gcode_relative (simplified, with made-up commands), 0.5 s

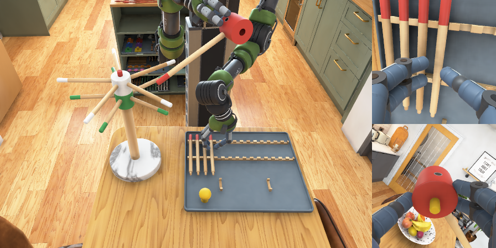R 621 -138 1488, 97 25 6, 15 -73 67, 42, tips 0 -30 145, 12 29 145, -12 29 146. L 534 -125 1002, -4 -22 -97, 15 96 -22, 13, tips 0 16 145, 12 -14 146, -12 -14 146. Base. Camera 1198 -315 1762, -71 10 -69, 14 99 0

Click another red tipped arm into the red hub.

T1 G91 G1 X0.0 Y0.0 Z0.0 A0.0 B0.0 C0.0 S27.5
T2 G91 G1 X-0.4 Y0.7 Z-26.7 A0.0 B0.0 C0.0 S4.8
T2 M100 (thumb) 0.0 -5.0 0.3
T2 M100 (index) 0.0 4.3 -0.1
T2 M100 (middle) 0.0 4.2 -0.1
